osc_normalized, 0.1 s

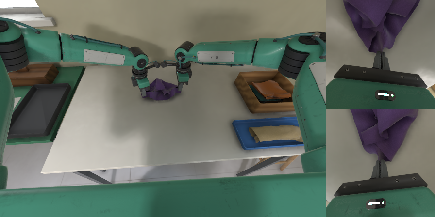R 660 -122 45, 0 1 -100, 100 1 0, 2. L 630 74 45, 1 -1 -100, -94 -34 0, 3. Head -3 53. Camera 131 -4 572, 60 -3 -80, -5 -100 0

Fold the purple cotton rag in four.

[-0.003, -0.013, 0.072, 0.000, 0.000, 0.000, 0.98, 0.013, 0.011, 0.068, -0.010, 0.001, -0.042, 1.00, 0.000, 0.000]
